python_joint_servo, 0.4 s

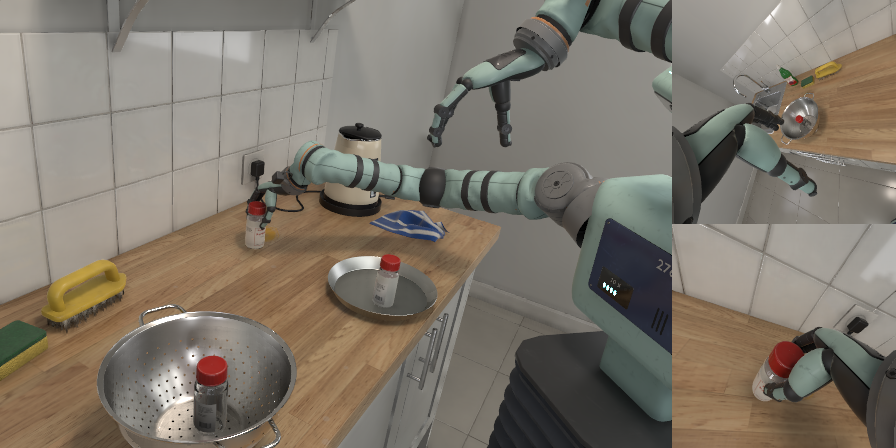R joints 39 65 -15 77 62 -89 107, 588 -551 76, 32 13 -94, 39 -92 0, 36, tips 11 14 104, 17 63 105, 3 63 105. L joints 145 39 -83 86 141 -110 114, 404 -50 428, 0 0 -100, -100 0 0, 81, tips 13 10 103, 18 -89 104, 3 -89 105. Torso joints 268. Camera 750 523 583, -28 -86 -42, -96 25 13
right.servo_j([0.682, 1.136, -0.268, 1.343, 1.084, -1.546, 1.864])
right.gripper.move(0.036)
right.move_thumb(0.011, 0.014, 0.104)
right.move_index(0.017, 0.063, 0.105)
right.move_middle(0.003, 0.063, 0.105)
left.servo_j([2.539, 0.679, -1.445, 1.497, 2.457, -1.926, 1.989])
left.gripper.move(0.081)
left.move_thumb(0.013, 0.010, 0.103)
left.move_index(0.018, -0.089, 0.104)
left.move_middle(0.003, -0.089, 0.105)
torso.move(0.268)

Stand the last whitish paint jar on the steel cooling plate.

right.servo_j([0.661, 1.209, -0.215, 1.489, 1.201, -1.700, 1.962])
right.gripper.move(0.021)
right.move_thumb(0.014, 0.032, 0.100)
right.move_index(0.017, 0.050, 0.102)
right.move_middle(0.003, 0.060, 0.104)
left.servo_j([2.539, 0.680, -1.444, 1.499, 2.457, -1.926, 1.990])
